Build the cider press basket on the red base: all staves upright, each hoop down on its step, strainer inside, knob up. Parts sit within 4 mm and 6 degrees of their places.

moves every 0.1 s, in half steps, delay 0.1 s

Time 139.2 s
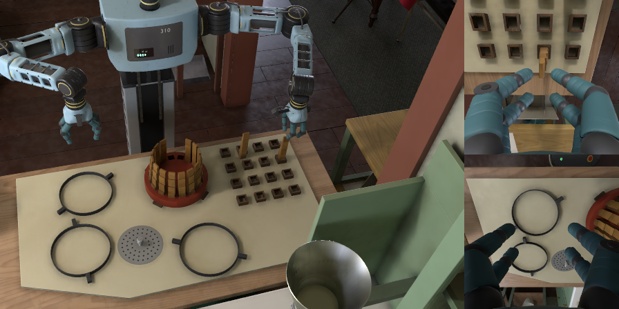C549 R403830546500600500596500528064t519460631i519540631m481541631r481460631e339790586 L576855583500600500473500596021t519519631i519481631m481481631r481519631e575794660

hold
hold
L497498501
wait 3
L499512502t500496500i500505500m500505500r500495500
L499526502
L499536502t500496500i500506500m500505500r500495500
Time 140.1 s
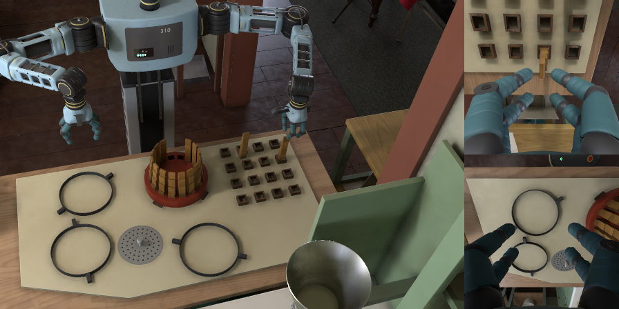C549 R403830546500600500596500528064t519460631i519540631m481540631r481460631e339790586 L576855583500600500473500596020t519518631i519482631m481482631r481519631e575794660

L498538503t500496500i500506500m500505500r500495500
L498532503t500496500i500506500m500505500r500495500
L498522503t500496500i500506500m500505500r500495500
L499512502t500496500i500506500m500505500r500495500
Lt500501500i500501499m500505500r500495500e500494496
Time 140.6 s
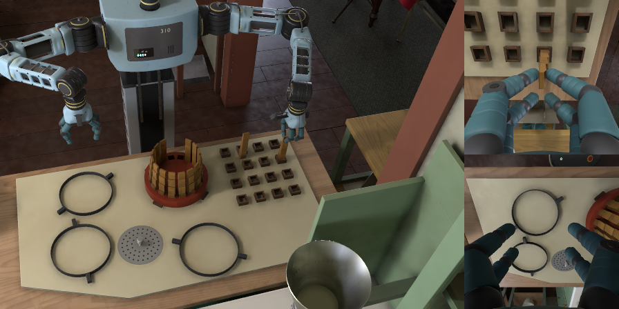C549 R403830546500600500596500528064t519460631i519540631m481541631r481460631e339790586 L576862583500600500473500596006t519512631i519490632m481489631r481511631e575795659

Li500500499m500505500r500495500
Lt500494498i500511496m500508497r500493497
Lt500481491i500528484m500524485r500477485
L499496502t500472483i500540470m500536470r500464470
L498480503t500470480i500542464m500539465r500462466
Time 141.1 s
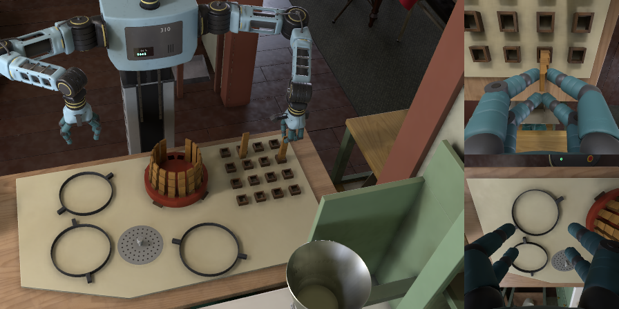C549 R403830546500600500596500528064t519460631i519540631m481540631r481460631e339789586 L576863583500600500473500596003t519511631i519492631m481495631r481506630e575794659

L496460502t500471481m500538466r500463467
L484436495r500463468
L464424486
L429436470
L400460457e495484446
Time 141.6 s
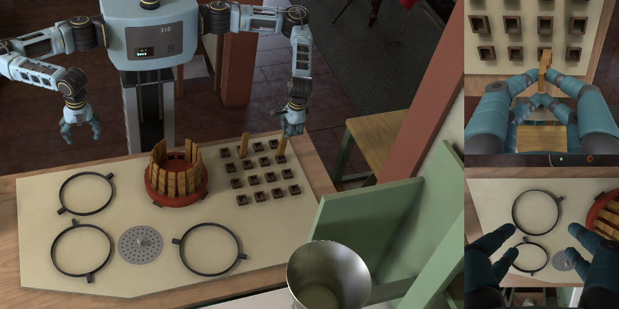C549 R403830547500600500596500528064t519460631i519540631m481541631r481460631e338789586 L574855582500600499472501596001t519510630i519492631m481496630r481505630e575793659

L379482454498500499500e494486436
L368492459e490484434
L363496477e489484440
L360498494
L359500510
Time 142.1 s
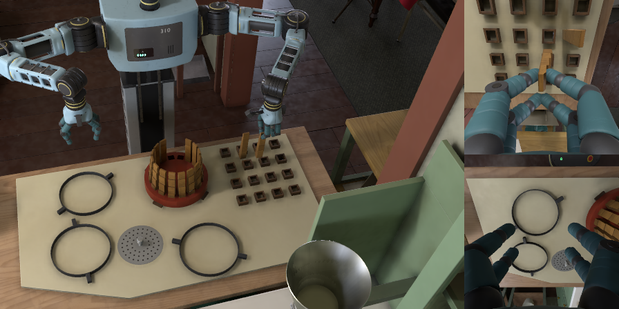C549 R403830546500600500596500528064t519460631i519541631m481541631r481460631e339790586 L551849574501600499473501596001t519510630i519492631m481496630r481505630e574790648

L360500517
L361500520497500501500
L360500522
L360500522
L359500523e462484419
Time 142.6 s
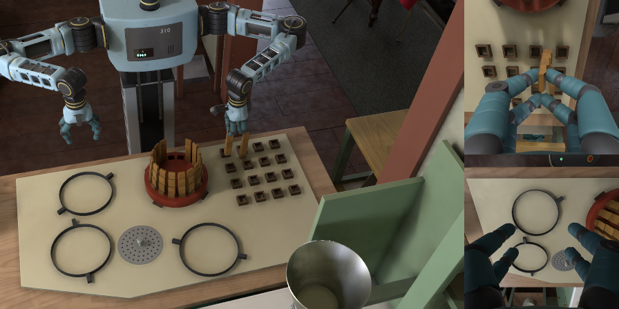C549 R403830546500600500596500528064t519460631i519540631m481541631r481460631e339790586 L523850576502600498472503596001t519510630i519492631m481496630r481505630e571788636

L360500524
L360500524499500502500
L360498524
L361498520
L368500508
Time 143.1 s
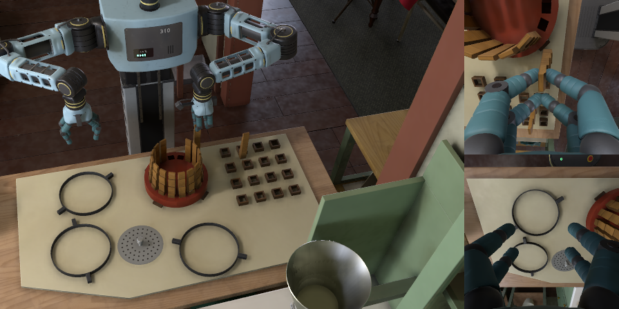C549 R402830546500600500596500528064t519460631i519540631m481541631r481460631e339790586 L494850580502600497472503596001t519510630i519492631m481496630r481505630e560785618

L385502490498500503500
L425504470
L466504455
L498510457
L509516468
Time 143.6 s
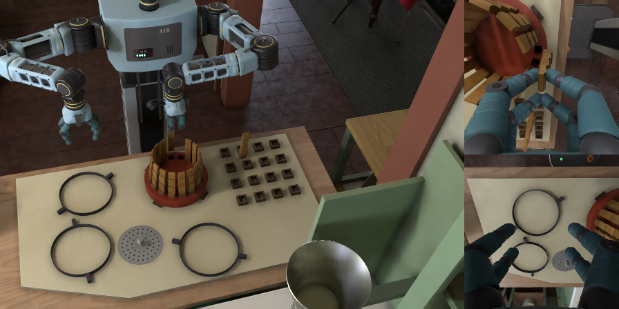C549 R402830546500600500596500528064t519460631i519540631m481540631r481460631e339790586 L473850578502600497472504596001t519510630i519492631m481496630r481505630e545785604

L507514483
hold
L500502500498502499500
hold
hold
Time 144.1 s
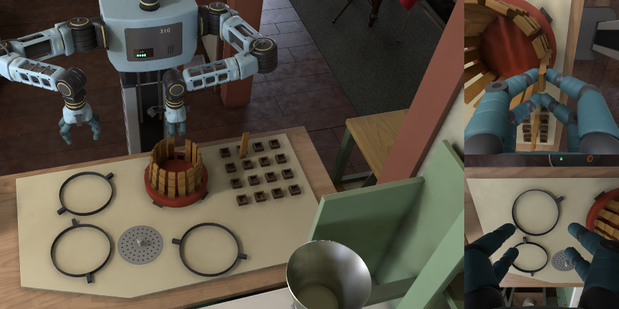C549 R402830546500600500596500528064t519460631i519540631m481540631r481460631e339790586 L474852573501600496473504596001t519510630i519492631m481496630r481505630e544787603

hold
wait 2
L502498504
L504498505
hold
hold
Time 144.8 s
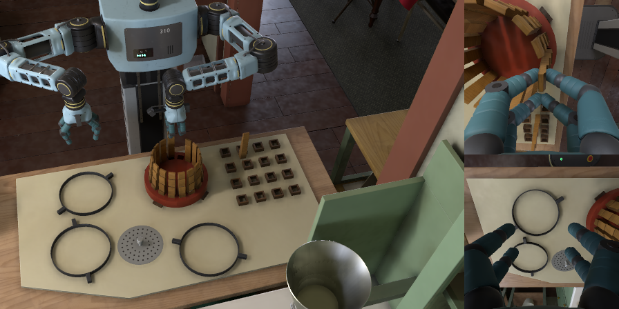C549 R402830546500600500596500528064t519460631i519540631m481541631r481460631e339790586 L474852573501600496473504596001t519510630i519492631m481496630r481505630e544787603

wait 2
L502500501
L500502500496502500500
L500506500
L501510503
L501512503
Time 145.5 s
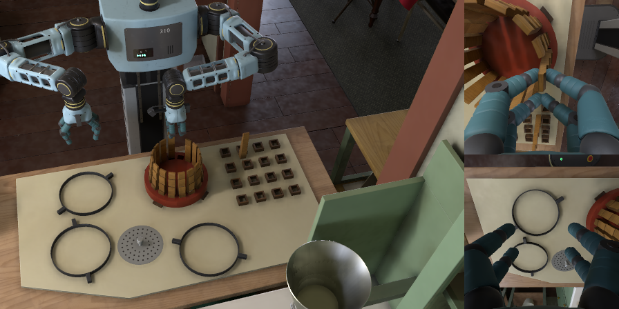C549 R402830546500600500596500528064t519460631i519540631m481541631r481460631e339790586 L474853573501600495474505596001t519510630i519492631m481496630r481505630e544787603

L502514504
L501514503e495500497
L501514503
L501514503t500472483
L502514504
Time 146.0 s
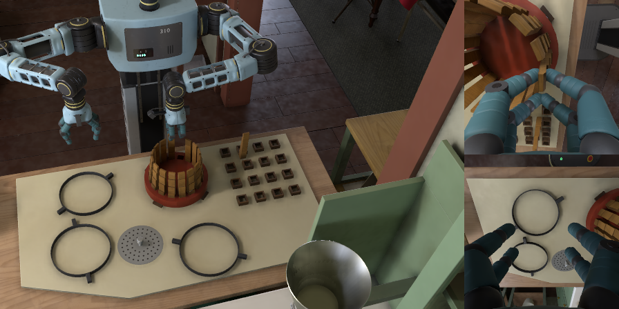C549 R402830546500600500596500528064t519460631i519540631m481541631r481460631e339790586 L474856573502600494474506596001t519510630i519492631m481496630r481505630e544787603

L503514502
L502514501t500482491i500529481m500526483r500475483
L502514501t500497499i500506498m500505498r500495498
L501512503t500502500i500498500m500498500r500502500
L501508503t500504500i500496500m500496500r500504500
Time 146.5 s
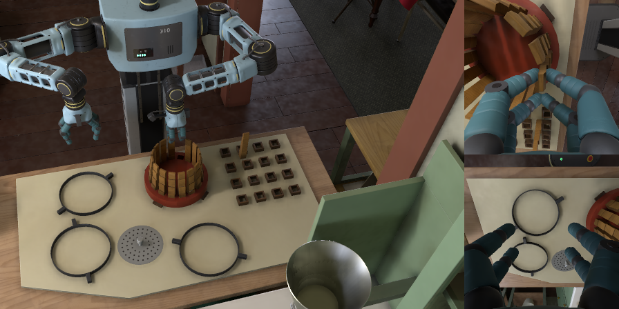C549 R402830546500600500596500528064t519460631i519540631m481540631r481460631e339790586 L474859573501600494474506596002t519510630i519492631m481495630r481505630e544789603

hold
hold
Li500496500m500495500r500504500
Lm500494501r500505501
Lt500500501r500505501
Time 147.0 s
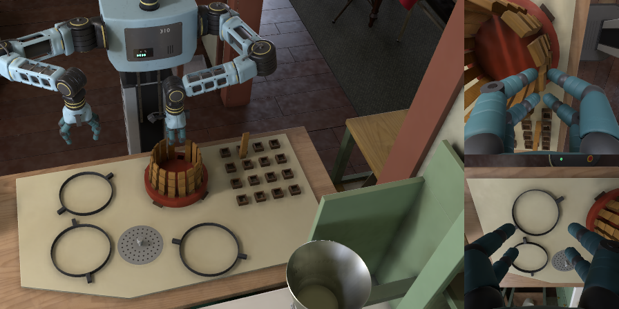C549 R402830546500600500596500528064t519460631i519540631m481540631r481460631e339790586 L474860573501600494474506596011t519514630i519487631m481490630r481510630e544789603

L502486504t500504501i500495500m500493501r500507501
L502464504m500494500r500506501
L518438506499500506500t500504500
L543422509497498517500
L579430516495498527500
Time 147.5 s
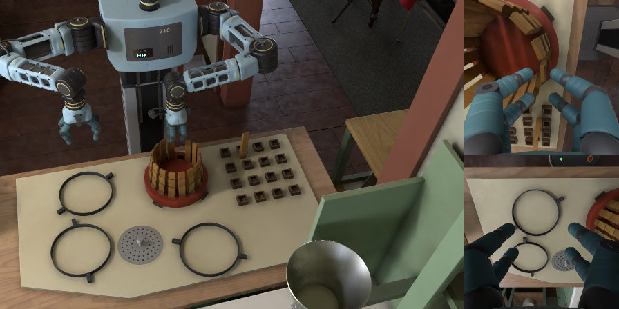C549 R402830546500600500596500528064t519460631i519540631m481540631r481460631e339790586 L475854573500600494474506596021t519518631i519482631m481482631r481518631e545787604

L612454522494498534500r500501500
L637480527493498535500
L648496529493496535500
L649500530493496535500
L648502529493496535500
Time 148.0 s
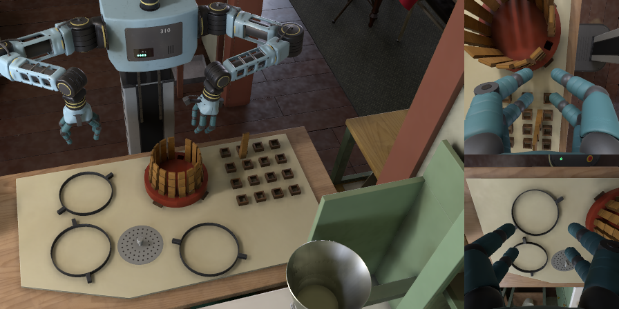C549 R403830546500600500596500528064t519460631i519540631m481540631r481460631e339790586 L499846577476597489471504596022t519519631i519481631m481481631r481519631e568790629

L648504529493496535500
L648508529493496535500
L632518524493498531500
L604532520494498526500
L568536515495498516500
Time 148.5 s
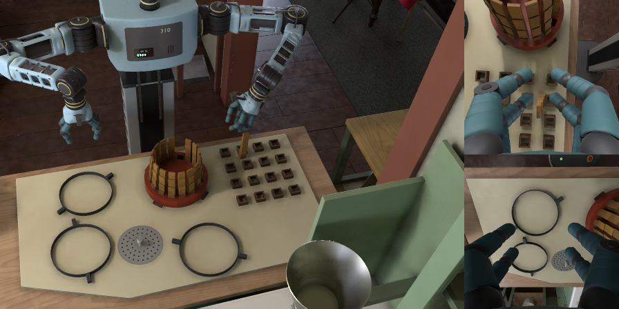C549 R403830547500600500596500528064t519460631i519540631m481540631r481460631e339790586 L527848582453587484468501595022t519519631i519481631m481481631r481519631e575795662

L534526509498498508500
hold
hold
hold
hold
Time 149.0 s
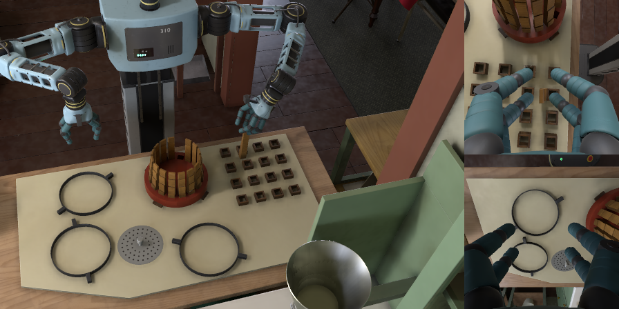C549 R403830546500600500596500528064t519460631i519540631m481540631r481460631e339790586 L534852583449584482467500595022t519519631i519481631m481481631r481519631e575796668

hold
hold
L497498501
L496498500
hold
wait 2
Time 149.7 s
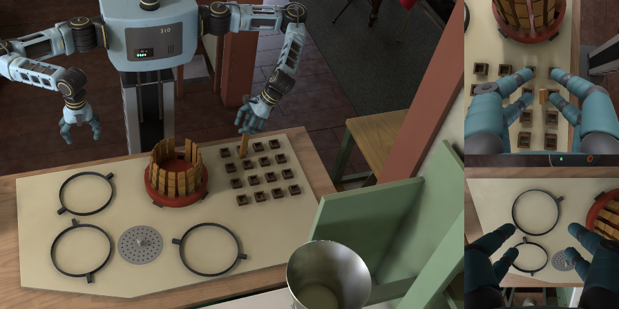C549 R403830546500600500596500528064t519460631i519540631m481540631r481460631e339790586 L533852583449584482467500595022t519519631i519481631m481481631r481519631e575796668

hold
L498512503t500496500i500506500m500505500r500494500
L498524503
L498536503t500496500i500506500m500505500r500494500
L499540502t500496500i500506500m500505500r500494500
L501534503t500496500i500506500m500505500r500494500
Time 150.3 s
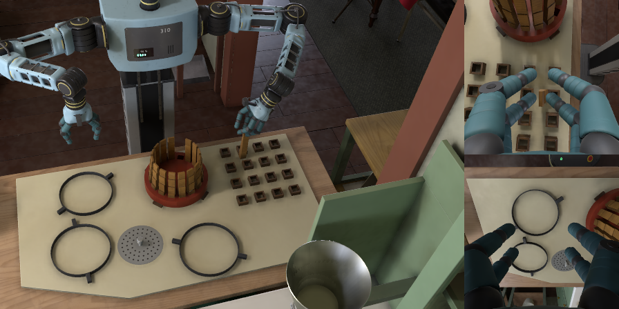C549 R403830546500600500596500528064t519460631i519540631m481540631r481460631e339790586 L533856583449584482468500595012t519515631i519487631m481486631r481513631e575797667

L501524503t500496500i500506500m500505500r500494500
Lt500496500i500506499m500502500r500497499
L499504502t500496500m500500499r500499499
Lt500496500m500500499
Lt500495500i500502500
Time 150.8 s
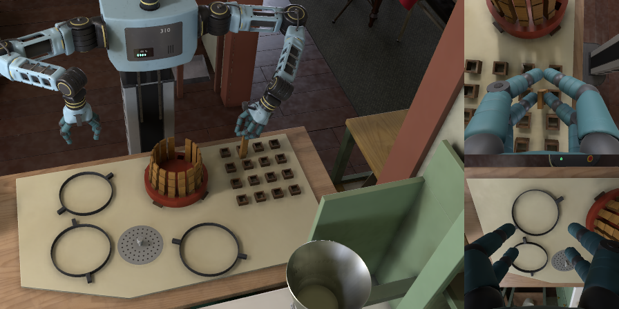C549 R403830547500600500596500528064t519460631i519540631m481540631r481460631e339790586 L533860583449584482468500595000t519509631i519494631m481488631r481510631e575797667

Lt500499500i500501500m500501500r500498500
L499496502t500496498i500509496m500509497r500491496
L499482502t500498498i500506497m500506498r500494498
L496464502
L485438503500504500500
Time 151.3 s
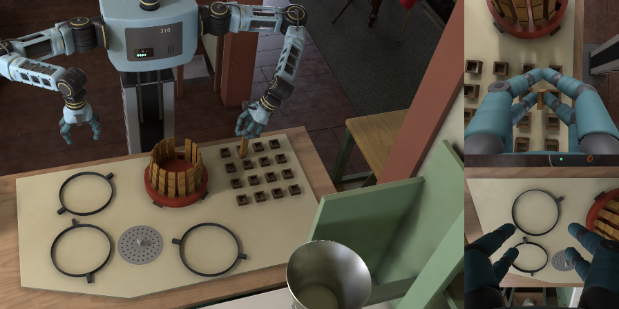C549 R403830546500600500596500528064t519460631i519540631m481540631r481460631e339790586 L533859583449584482467500595000t519508631i519495631m481488631r481509631e575797667

L464424502500512500500
L429436502500520500500
Re503500499 L397460502500524500500e503490448
L373482502502526501500
L365492504501528503500
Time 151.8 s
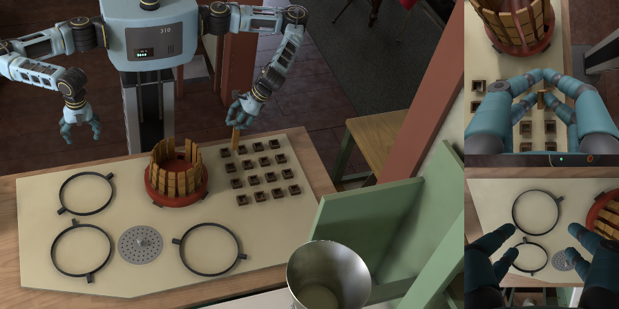C549 R403830547500600500596500528064t519460631i519540631m481540631r481460631e339790586 L521847583447584488477500597000t519508631i519495631m481488631r481509631e575796663

L362496505499528502500
L362498505499528502500t500498499i500503498
L362498505499528502500e480496388
L365500501499528502500e467494383
L374500486499528502500
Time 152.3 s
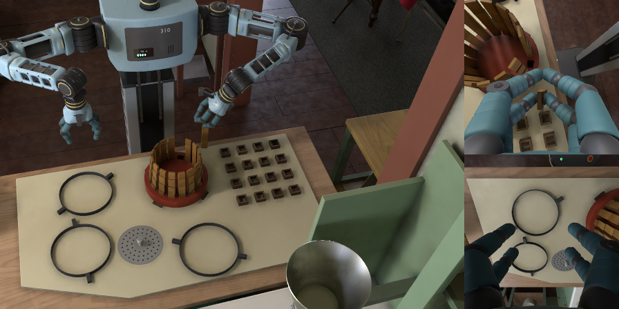C549 R403830546500600500596500528064t519460631i519540631m481540631r481460631e339790586 L493847584446584499497500600000t519508630i519495630m481488631r481509631e574795645

L388502469500526500500
L421504453499518502500
L454506448499512502500
L480510456
L495514469t500499499
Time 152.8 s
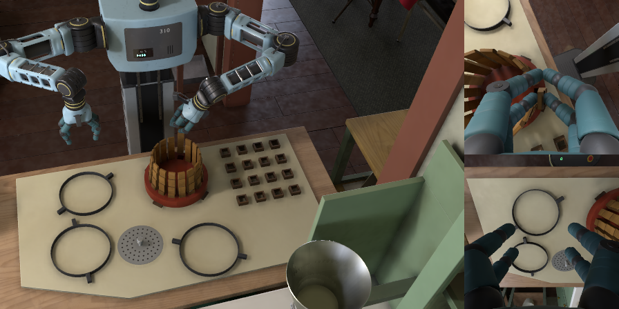C549 R402830546500600500596500528064t519460631i519540631m481540631r481460631e339790586 L475847576446584507512499599000t519508630i519495630m481488631r481509631e564795623

L499514486
hold
hold
hold
hold
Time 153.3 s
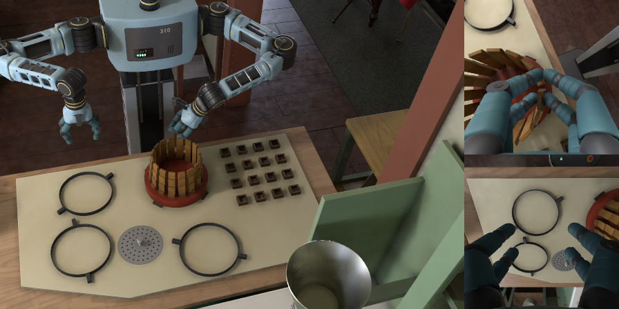C549 R402830546500600500596500528064t519460631i519540631m481540631r481460631e339790586 L475850573446584507512500599000t519508630i519495630m481488631r481509631e562796620

hold
hold
L503498502t500498500
Lt500497500i500504499
hold
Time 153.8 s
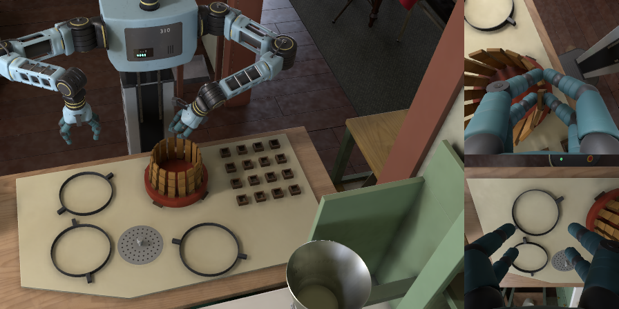C549 R402830546500600500596500528064t519460631i519540631m481540631r481460631e339790586 L475849573446584507512500599000t519508630i519495630m481488631r481509631e562796620

hold
hold
hold
L500502504t500498499i500504498
L501506505
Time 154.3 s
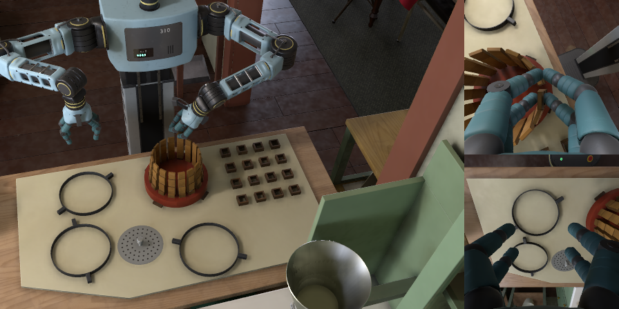C549 R402830546500600500596500528064t519460631i519540631m481540631r481460631e339790586 L475849573446584507512500599000t519508631i519495631m481488631r481509631e562796620

L501510505
L500512504
L501514503
L501514503
L501514503
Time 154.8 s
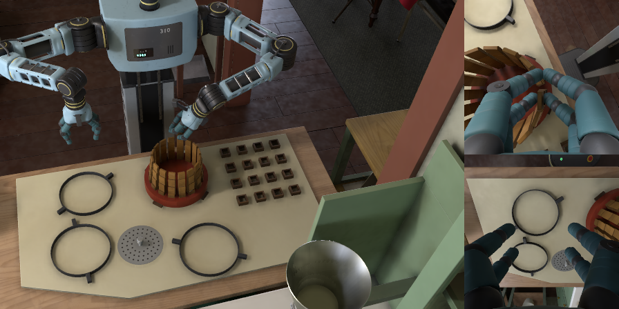C549 R402830546500600500596500528064t519460631i519540631m481540631r481460631e339790586 L475852573446584507512500599000t519508631i519495631m481488631r481509631e562797620

L501514503t500499499
L501514503
L501514503
L501514503
L501514503
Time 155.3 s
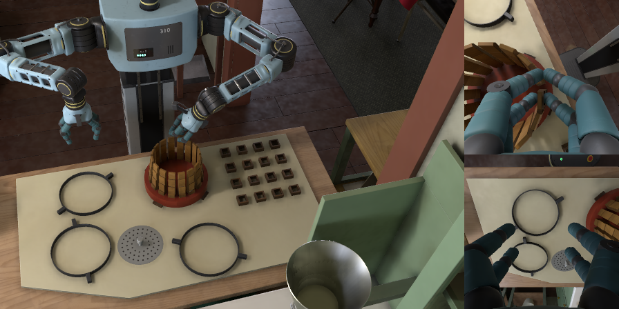C549 R402830546500600500596500528064t519460631i519540631m481540631r481460631e339790586 L475855573446584507512500599000t519509630i519495630m481488631r481509631e562799620

hold
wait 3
Lt500499499i500501499m500504498r500496498
Lt500505500i500494500m500498499r500503499
Lt500511501i500486501m500493500r500509500
Lt500512501i500485501m500491500r500511500
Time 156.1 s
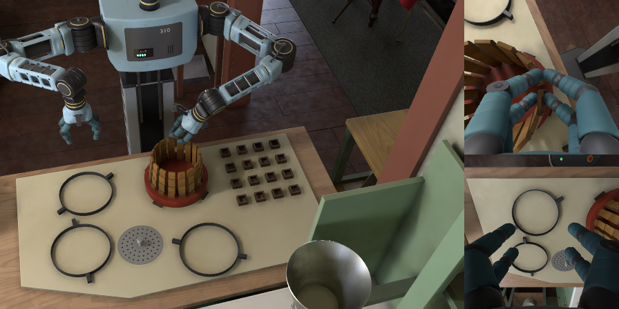C549 R402830546500600500596500528064t519460631i519540631m481540631r481460631e339790586 L475856573446584507512500599000t519509630i519494630m481488631r481510631e562800620

hold
hold
Li500497500
hold
L501490503
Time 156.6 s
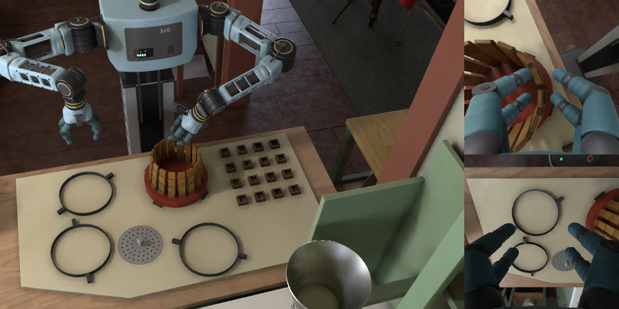C549 R402830546500600500596500528064t519460631i519540631m481540631r481460631e339790586 L475856573446584507512500599025t519521631i519480631m481479631r481520631e562800620

L501472503e498482496
L501454503
L499440502
L499446502
L501466503
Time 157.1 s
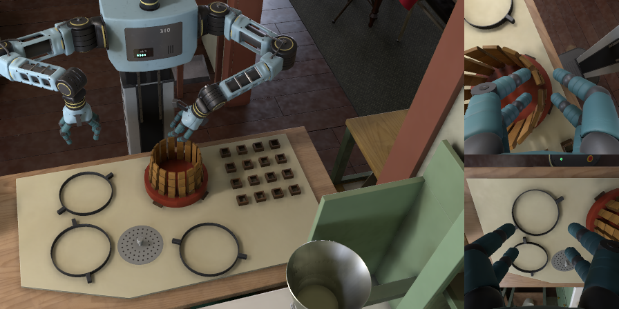C549 R402830546500600500596500528064t519460631i519540631m481540631r481460631e339790586 L475851573446584506512500599026t519521631i519479631m481479631r481521631e562796620

L501484503
hold
hold
hold
L501500503 B500501501
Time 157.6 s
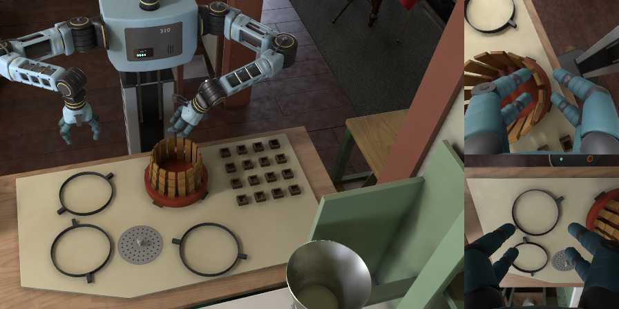C549 R402830546500600500596500528064t519460631i519540631m481540631r481460631e339790586 L475846573446584507512500599026t519521631i519479631m481479631r481521631e562795620

B501509508
B504524520
L510500503500500500500 B506539533
L519500504 B507550542
B507553545
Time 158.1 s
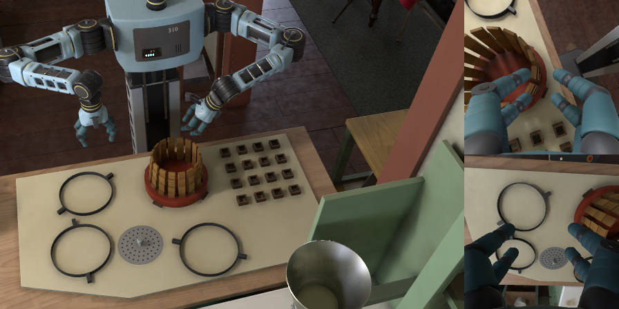C549 R420830545501600501594499534064t519460631i519540631m481540631r481460631e351790581 L491846577446584503506500600026t519521631i519479631m481479631r481521631e573795628

B506549541
B505537531
B503520517
hold
hold
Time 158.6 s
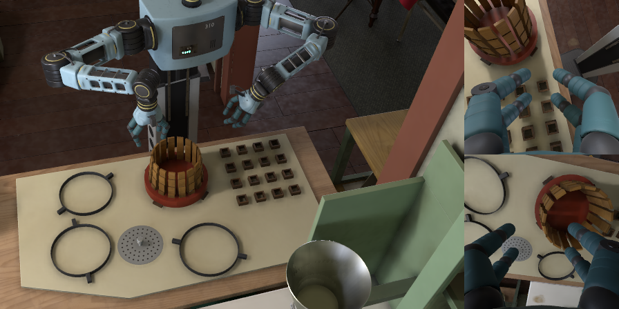C549 R455830548499600500589501545064t519460631i519540631m481540631r481460631e383790575 L521846587445584497494500600026t519521631i519479631m481479631r481521631e597795647

hold
hold
hold
hold
hold
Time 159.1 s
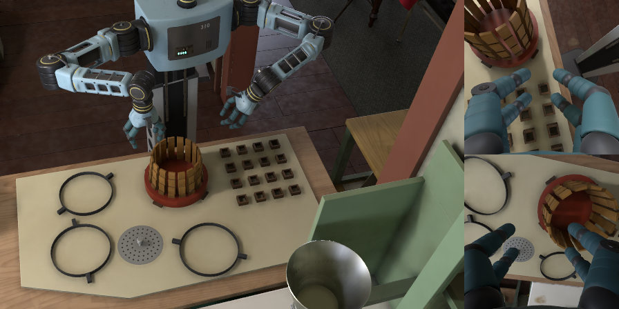C549 R453830547500600500590500544064t519460631i519540631m481540631r481460631e383790574 L520846586446584497495500600026t519521631i519479631m481479631r481521631e597795647

hold
hold
L499500502
hold
hold
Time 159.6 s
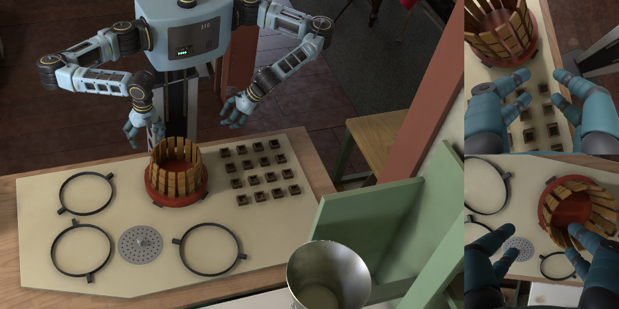C549 R452830546500600500590500544064t519460631i519540631m481540631r481460631e383790574 L519846586446584497495500600026t519521631i519479631m481479631r481521631e597795647

R503500502t500501500i500499500m500499500r500501500 L503498502
R509504496500492500500t500512500i500488500m500488500r500512500 L513496498499498497500
R520512486500484500500 L528492491500498493500
R534520474500470500500t500512500i500488500m500488500r500512500 L550486483500496488500
R547528463500462500500t500512500i500488500m500488500r500512500 L565480476500494484500
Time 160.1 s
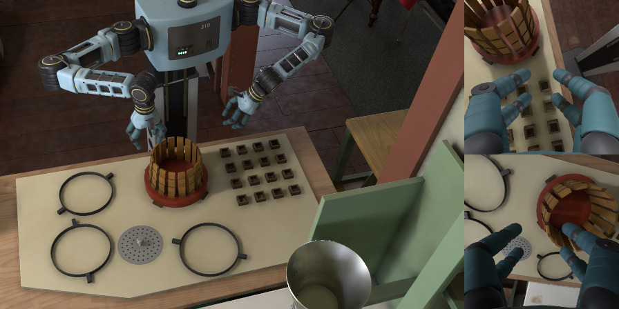C549 R454831545500600501587500549045t519470631i519532632m481532632r481468632e384790573 L522846585448585497494500600026t519521631i519479631m481479631r481521631e597794647

R557532459500454500500t500512500i500487500m500487500r500513500 L577478471502492480500
R559534456498452499500t500505499i500492498m500492498r500508498 L580478471502492480500
R559534456498452499500t500515494i500477491m500477491r500523491 L581478469502492480500
R559534456498452499500t500505499i500492498m500492498r500508498 L580478471502492480500
R559534456498452499500t500514495i500479492m500479492r500521492 L580476471503492479500
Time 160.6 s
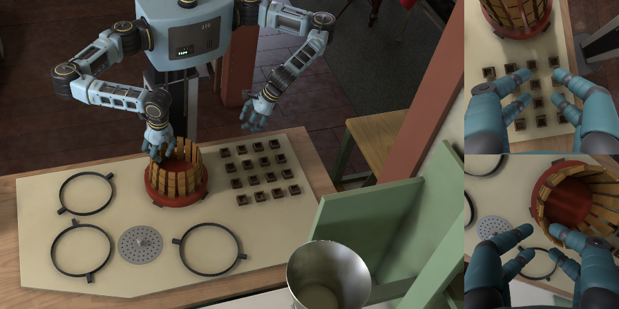C549 R465838536499600501567499574010t519486629i519512628m481512628r481488628e394791566 L538842578459591495489500599026t519521631i519479631m481479631r481521631e597791648

R560534454498450499500t500499501i500500501m500500501r500500501 L580476471503492479500
R560534454498450499500t500494503i500509504m500509504r500491504 L581478469503492479500e491474488
R560536454498450499500 L581478469503492479500
R559534456497452498500 L581478469503492479500
R559534456497452498500 L580476471503492479500
